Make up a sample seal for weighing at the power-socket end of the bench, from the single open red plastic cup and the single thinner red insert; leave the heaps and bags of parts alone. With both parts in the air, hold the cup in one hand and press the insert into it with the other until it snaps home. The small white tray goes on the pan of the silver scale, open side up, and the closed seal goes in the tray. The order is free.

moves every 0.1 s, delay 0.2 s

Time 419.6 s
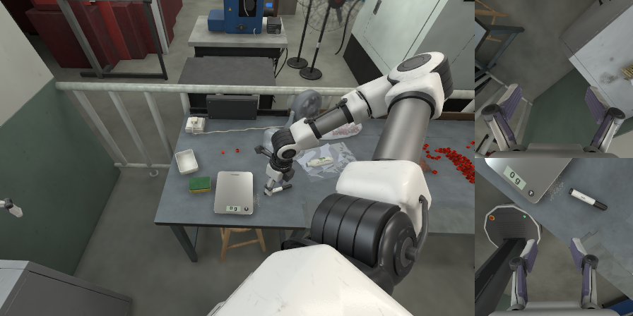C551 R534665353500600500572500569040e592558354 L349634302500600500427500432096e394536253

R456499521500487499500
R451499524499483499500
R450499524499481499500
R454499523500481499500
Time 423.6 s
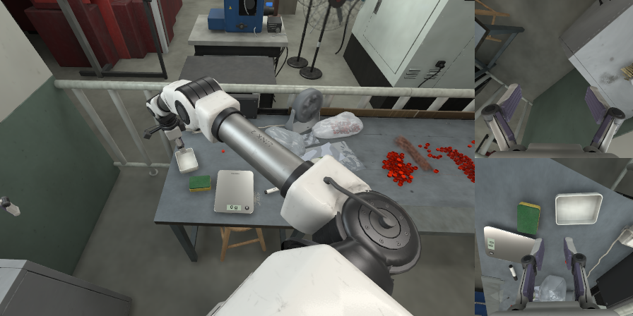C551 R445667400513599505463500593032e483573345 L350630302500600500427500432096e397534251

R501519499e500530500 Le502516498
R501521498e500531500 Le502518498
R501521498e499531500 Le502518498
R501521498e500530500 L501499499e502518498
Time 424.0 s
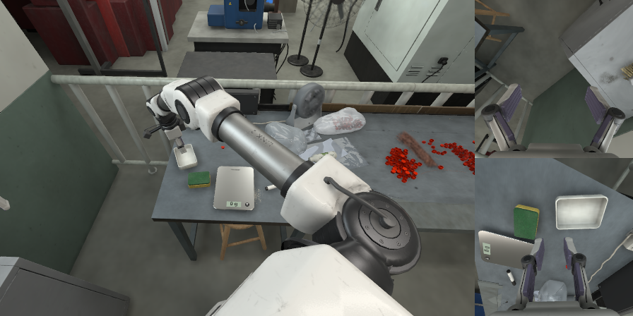C551 R445666401513599505463500593032e483572346 L350622302500600500427500432096e398529250

R501521498e500530500 Le502518498
R502520498e500529500 Le501519499
R502519498e500528500 Le501519499
R501516499e500526500 Le500517499
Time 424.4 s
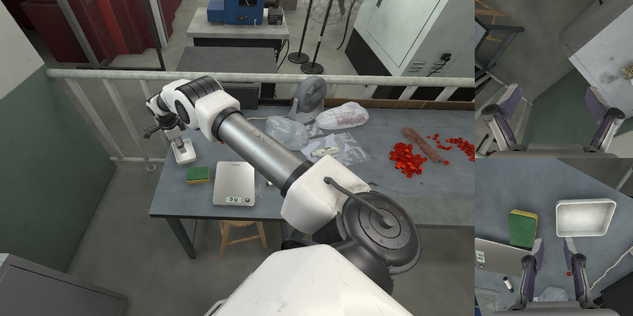C551 R445667400513599505463500593032e483574346 L350612302500600500427500432096e400525248

R501513499e500523500 L501500499e500516500
R501511498e500520500 Le499514501
R502509498e500518500 Le499513501
R501505498
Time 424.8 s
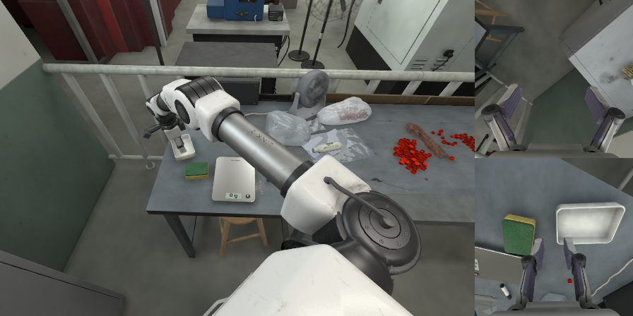C551 R445666400513599505463500593032e483573346 L350605302500600500427500432096e401522247

hold
hold
hold
R501507500500500500492
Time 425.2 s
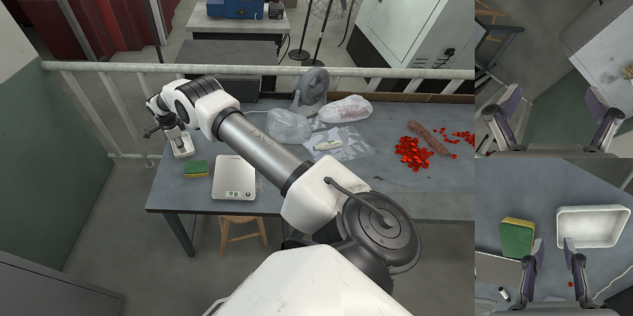C551 R445666400513599505463500593032e483572346 L350603302500600500427500432096e402521247

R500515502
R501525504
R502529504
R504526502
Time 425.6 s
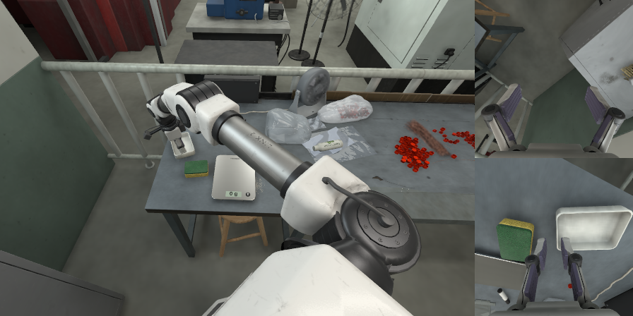C551 R444670401513599505463500593024e483581346 L350603302500600500427500432096e401521247

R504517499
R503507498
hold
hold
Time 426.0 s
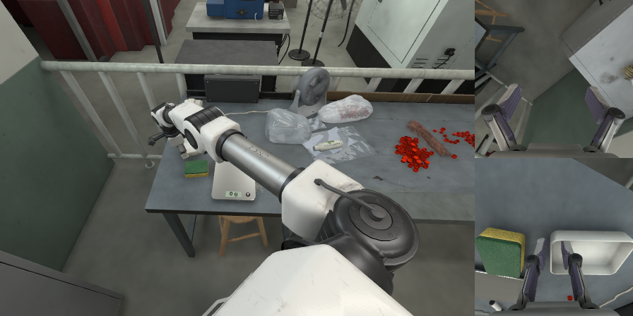C551 R445680403513599505463501593024e485594344 L350603302500600500427500432096e401521247

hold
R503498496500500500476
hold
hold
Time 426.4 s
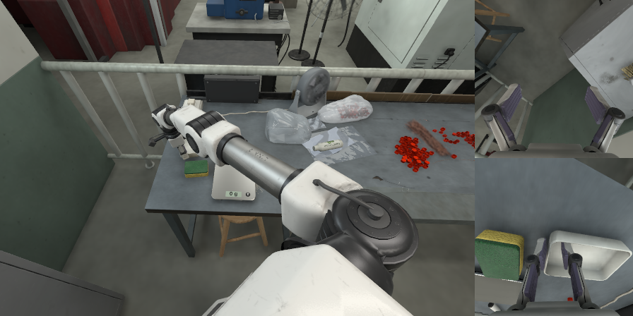C551 R445680403513599505463500593024e485595345 L350603302500600500427500432096e401521247

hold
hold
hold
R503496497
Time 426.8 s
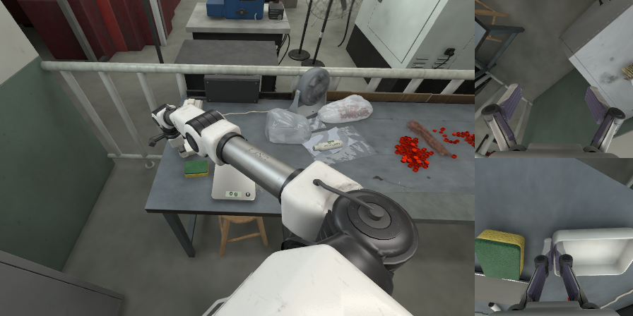C551 R445680403513599505463500593002e485594345 L350603302500600500427500432096e401521247

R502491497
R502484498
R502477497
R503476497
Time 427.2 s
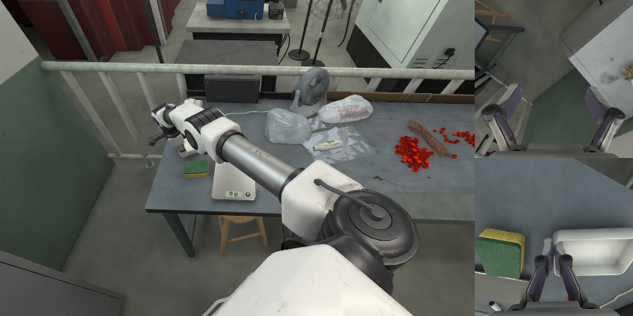C551 R445678403513599505463500593002e485590345 L350603302500600500427500432096e401521247

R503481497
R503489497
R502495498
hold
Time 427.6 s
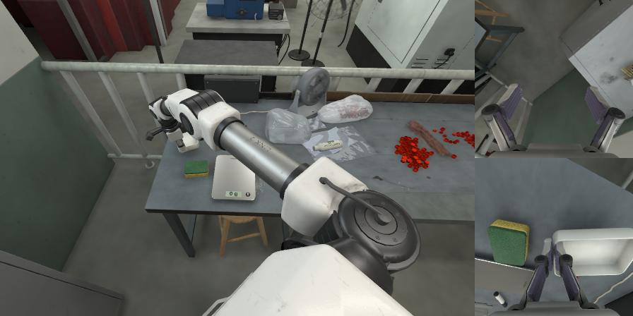C551 R445671403513599505463500593002e484580346 L350603302500600500427500432096e401521247

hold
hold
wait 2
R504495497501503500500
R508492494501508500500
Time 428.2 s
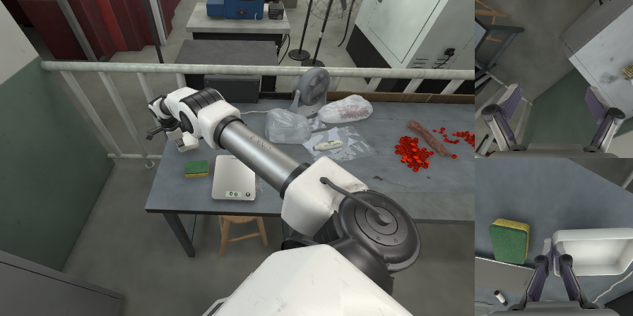C551 R445671403513599505463500593002e484580346 L350603302500600500427500432096e401521247

R515490490500515500500
R521491487500521500500
R523493487500526500500
R523495487500528500500
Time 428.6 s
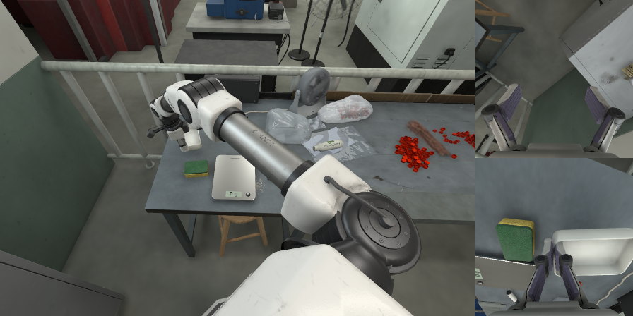C551 R450668400513599503481500598002e485570347 L350603302500600500427500432096e402521247

R522496487499529500500
R521497487499529500500
R519497488500530500500
R519497488500530499500
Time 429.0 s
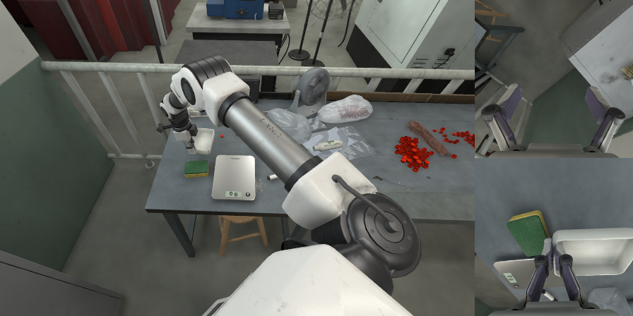C551 R458667395513599497521500598002e489561349 L350603302500600500427500432096e401522247

R519497489500530499500
R519498489500530500500
R518498489500530500500
R518498489500529500500
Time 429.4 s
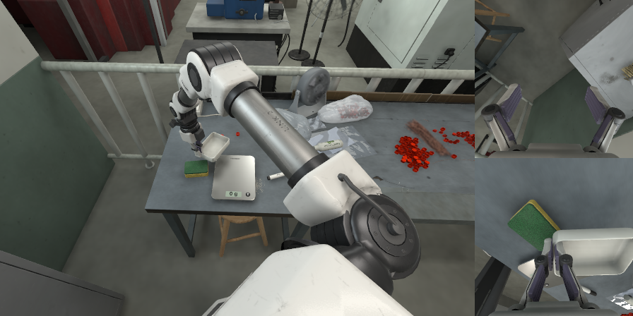C551 R466666391511599492559500581002e493555351 L350603302500600500427500432096e401521247

R518499489499529500500
R519500489499529500500
R520501488500530500500
R521502488500530500500
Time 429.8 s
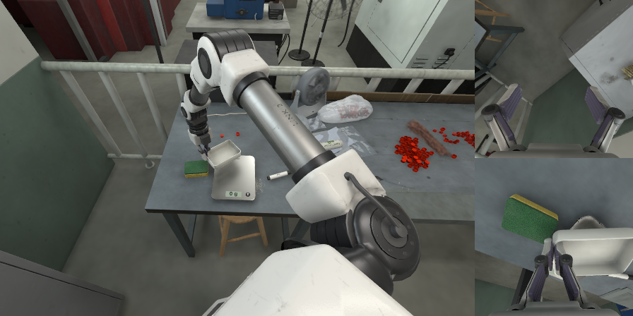C551 R472666387507599488584500554002e498551352 L350603302500600500427500432096e401522247

R522503487500529500500
R521507487500527500500
R517513490500522499500
R512518493500516499500
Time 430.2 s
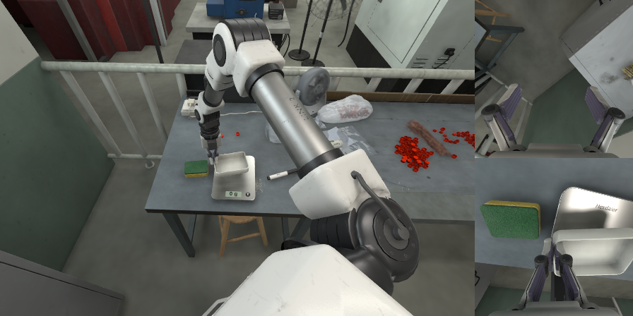C551 R481668382501599487599501512002e507547356 L350603302500600500427500432096e401522247

R506517496500508499500
R502512498500503500500
R500505499
R500501499500500500514
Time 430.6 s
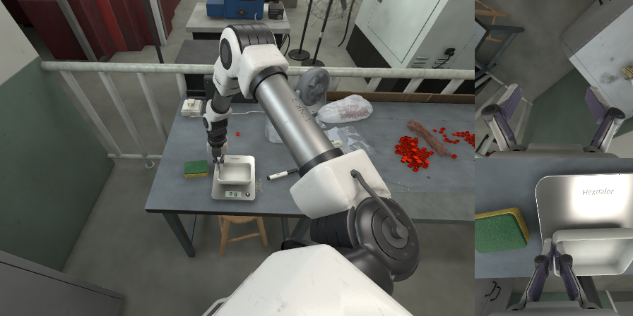C551 R484675380500599486600500497002e508550357 L350603302500600500427500432096e401522247

hold
hold
hold
hold
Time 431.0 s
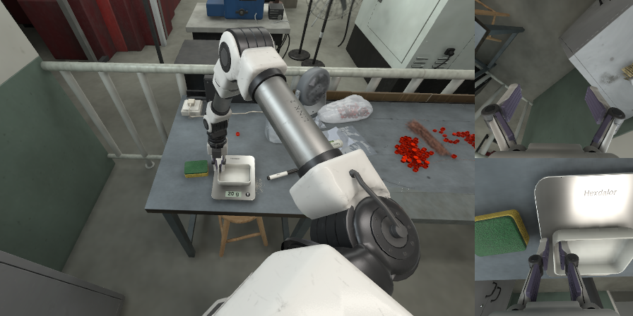C551 R484676381500599486600500497020e507552358 L350603302500600500427500432096e401522247

hold
hold
hold
R499499499
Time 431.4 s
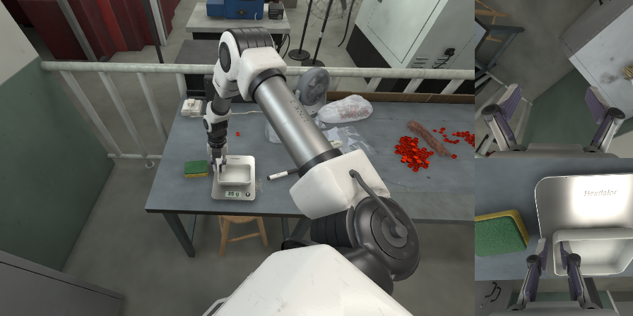C551 R484676381500599486600500497020e507552358 L350603302500600500427500432096e401522247

hold
hold
hold
R500492498
R501484500501500501510
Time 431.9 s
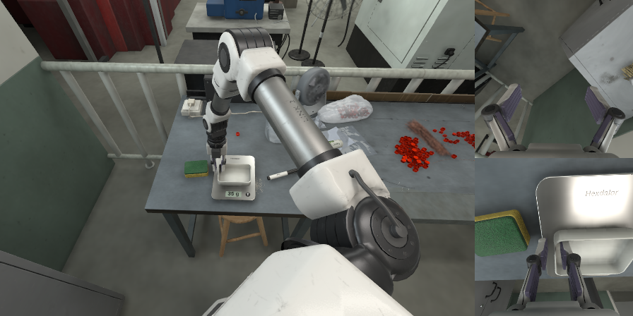C551 R484676381500599486600500497020e507552358 L350603302500600500427500432096e401522247

R504474510502498501500
R509469522504497500500
R514475537505495500500
R518486549507494500500
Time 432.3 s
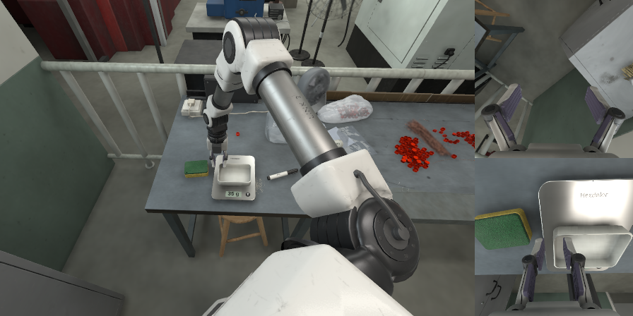C551 R485667385499599489600501499030e512546358 L350603302500600500427500432096e401522247

R521496556508493500500
R521501557509492501500
R520503557510492501500
R520504556510492500500
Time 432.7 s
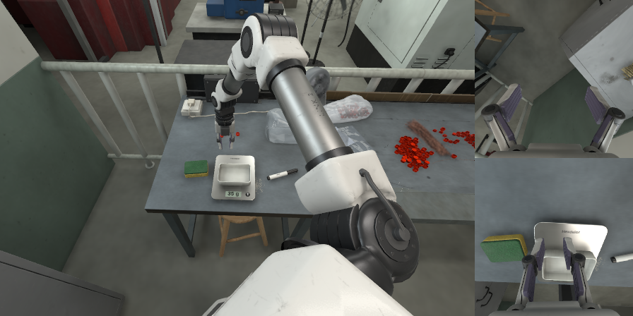C551 R493664406499600498600502508030e520550362 L350604302500600500427500432096e401522247

R520506555510492500500
R519509552508493500500
R515513543507495501500 L500500498
R510516531505497501500
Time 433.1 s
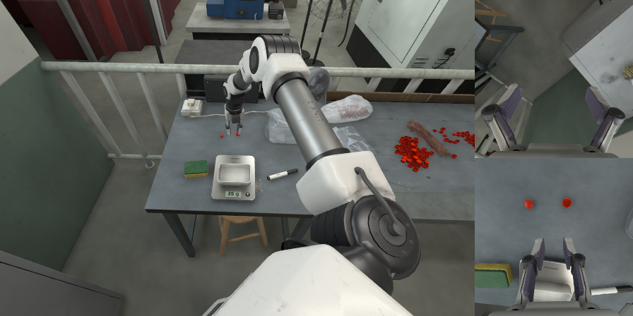C551 R500666426498600508598501518030e523558365 L350603302500600500427500432096e401522247

R505515517504498500500
R501512506
hold
R500502498
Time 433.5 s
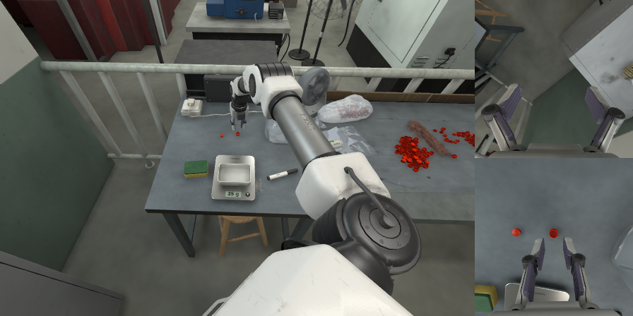C551 R503672437497599513597500522030e523573366 L350604302500600500427500432096e401522246

hold
hold
R500498498
hold
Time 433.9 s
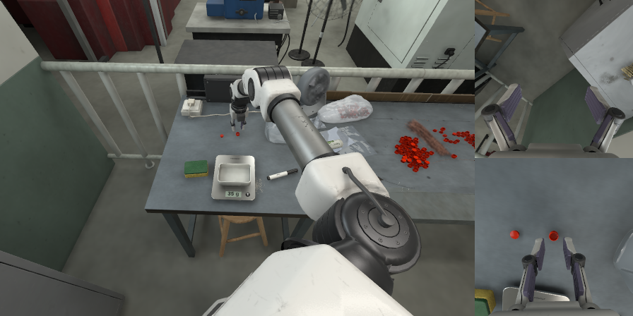C551 R503674438497599514597500522030e523576366 L350603302500600500427500432096e401522247

hold
R500497497
hold
hold
hold
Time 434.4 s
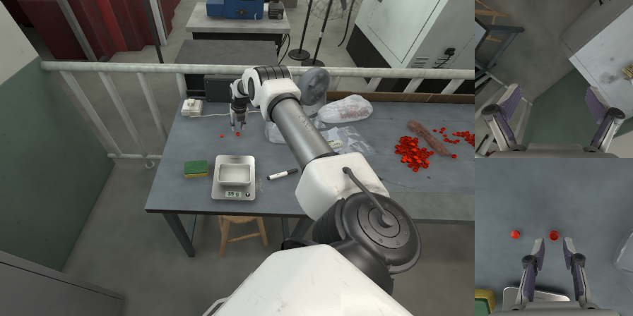C551 R503673437497599514597500522030e523575366 L350604302500600500427500432096e401522247

R500503499500500500497
R500508499
R500514500
R500518502
R499515502
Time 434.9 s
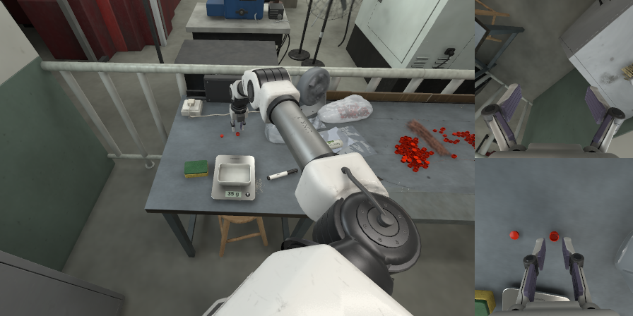C551 R503676438497599513597500522027e522580366 L350604302500600500427500432096e401522247

R499510499
R500503498
hold
hold
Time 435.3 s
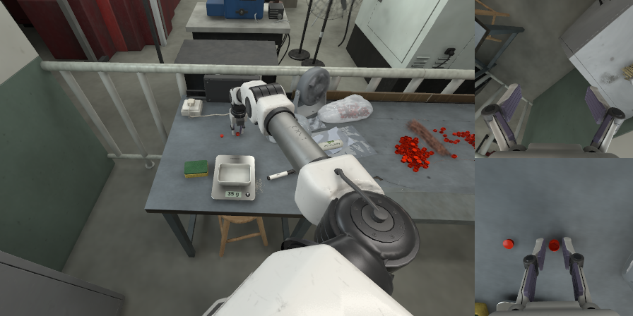C551 R503681439497599513597500522027e521588365 L350604302500600500427500432096e401522246

hold
R500498497500500500486
hold
hold
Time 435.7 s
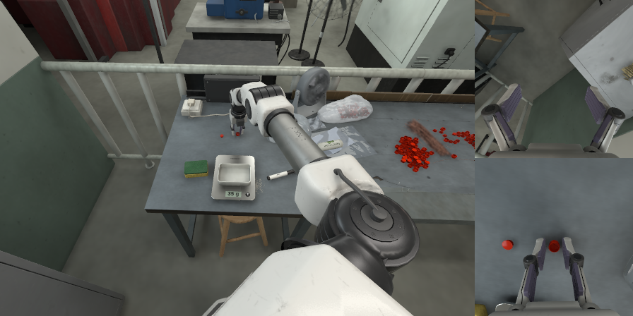C551 R503682439497599513597500522027e521588365 L350604302500600500427500432096e401522247

hold
hold
R501498498501500500495
hold
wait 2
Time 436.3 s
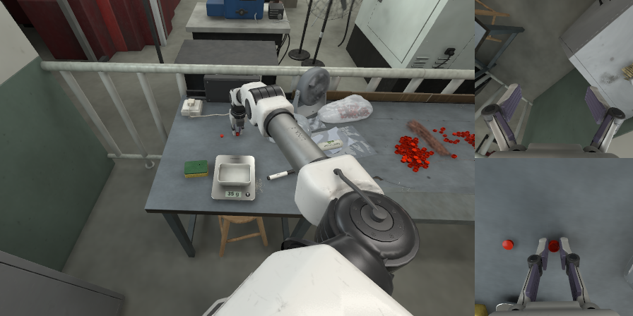C551 R503682439497599514597500522018e521588365 L350604302500600500427500432096e401522247

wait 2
R501498496
hold
R501498497
hold
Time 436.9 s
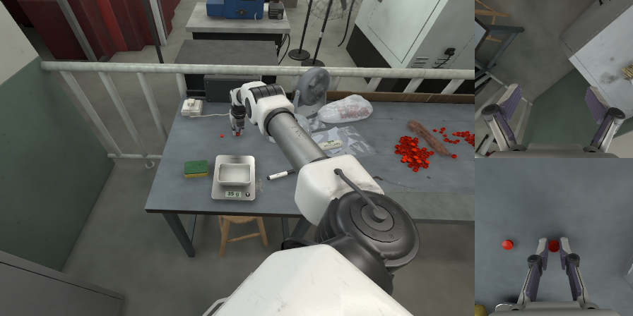C551 R503682439497599514597500522018e521587365 L350604302500600500427500432096e401522247

hold
hold
R501491497 L505502501500499498460
R500482497 L511506505500496496460
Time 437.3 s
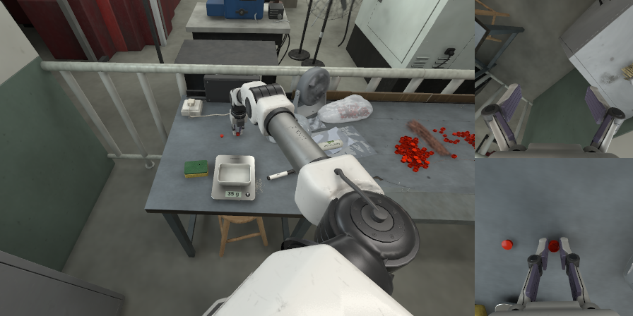C551 R503682439497599514597500522018e521588365 L350604302500600500427500432096e401522247

R497467494499499500500 L521513512499492491460
R492458488498497500500 L529519517499488486460
R481454479498495500500 L534523520498485482474
R471458469498494500500 L536523521498482479500
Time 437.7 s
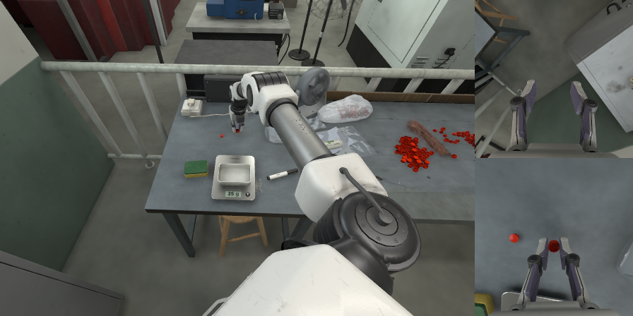C551 R501672437496599513597501524018e522574366 L357608307511599499434507425040e401527251

R464464461497494500500 L535521521498480477500
R461470458496493501500 L532520520499480477500
R460475457496492501500 L531519519499480477500
R460478457496492501500 L530518518499480477500
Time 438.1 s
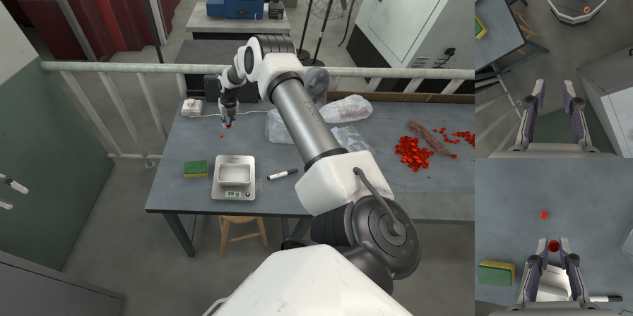C551 R488657424494599510595502532018e518553362 L371617316539592502460519411029e398540257

R459479457496492501500 L529517517499480477500
R458479456496491501500 L529516517498480477500
R459480456496491501500 L527516516498480477500
R459480456496491501500 L527516517499480477500
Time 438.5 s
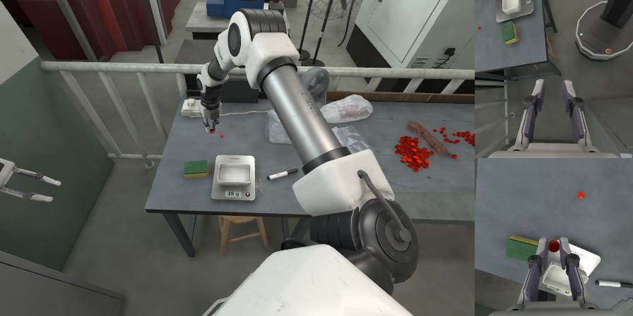C551 R472649408493600505590504543018e509542355 L383624324563576514492524403029e396551260

R458480456496490501500 L528516518499480477500
R458480456496491502500 L528515518499480477500
R458480456496491502500 L529516519498480477500
R458480456496491502500 L529517520498479477500
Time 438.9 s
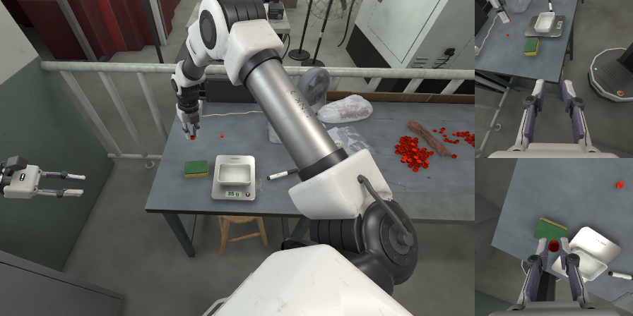C551 R456642391491600500584507554018e498534345 L394631332578554531525518405029e395560262

R458480456496492501500 L531517522498479477500
R458481456496493501500 L532517523498480477500
R459483457496493502500 L535518525498481478500
R461485458497494502500 L535518526498482480500
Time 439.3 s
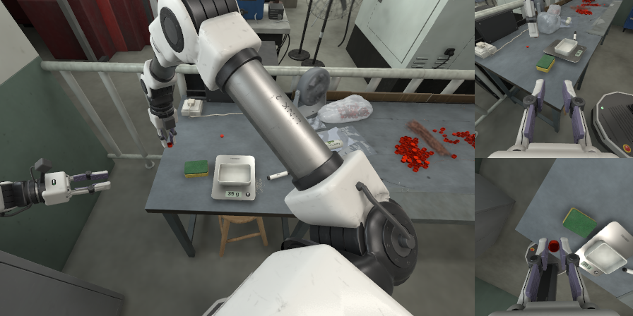C551 R439634374491599495578510562018e487529332 L406638341580531551553502415029e399568266

R466491463497495501500 L532514525499485485500
R472498469498496501500 L527509522500490490500
R484505480 L519505515500495495500
R493509489 L512503509
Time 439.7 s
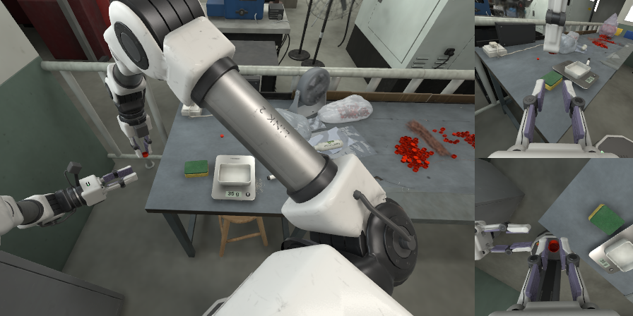C551 R426630362491599492574512567018e479528323 L417643350574516565567488427029e404574270

R499507496 L506501504
L503499501
hold
hold
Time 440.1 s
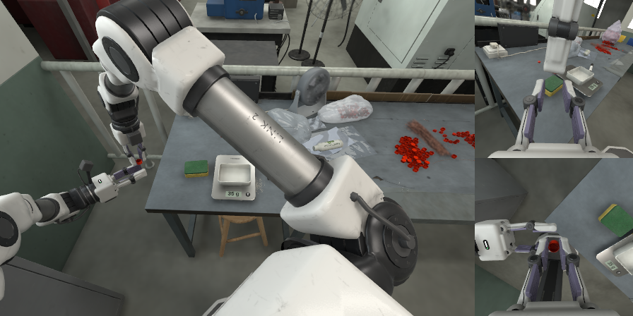C551 R423633358490599491573514567018e476530320 L422645354573514567569486428029e408577272

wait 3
R501500500 L501498498
hold
L501498498
hold
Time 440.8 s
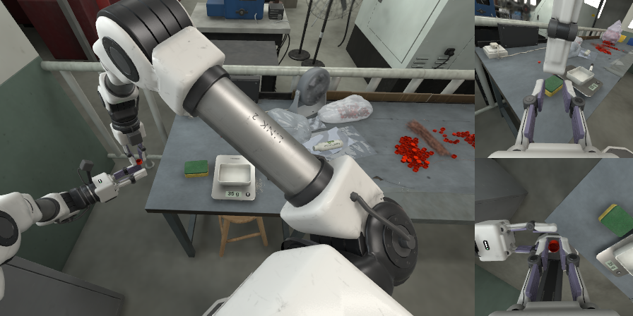C551 R423633358490599491573514567018e476531320 L422644354573514567569486429029e408576272

hold
R500504498 L501499498500500500497
R500509497
R501512496 L501499499
R501510496
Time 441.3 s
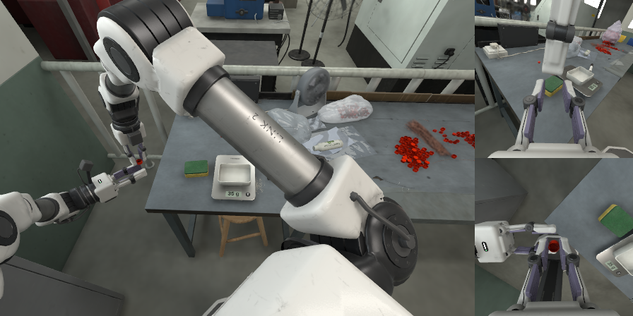C551 R423634358490599491573514567018e475532321 L422644354573514567569486429025e408576273

hold
R501501498
hold
L501499499500500500475
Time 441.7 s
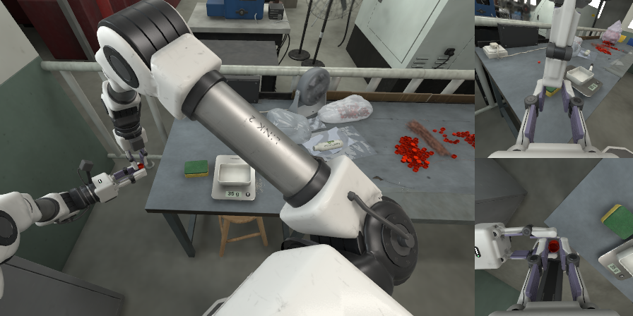C551 R423638357490599491573514567018e474533321 L422644354573514567569486429026e408576272

hold
hold
hold
hold
